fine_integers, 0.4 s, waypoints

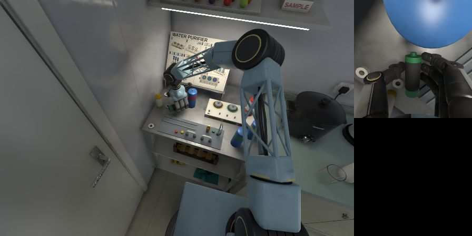R 713 389 841, 9 -12 -99, -78 -63 0, 35, tips 0 -30 175, 30 28 178, 0 29 178, -30 28 178. Base. Camera 11 222 1674, 57 15 -81, 25 -97 0
71293,38861,84064,27663,-13283,2042,3534,0,-2988,17505,3034,2823,17815,0,2876,17768,-3034,2816,17767,0,0,0

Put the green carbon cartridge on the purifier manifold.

71505,37610,99410,27367,-13107,2859,2088,0,-1279,16991,3034,1794,17567,0,1940,17540,-3034,1879,17536,23,1,1
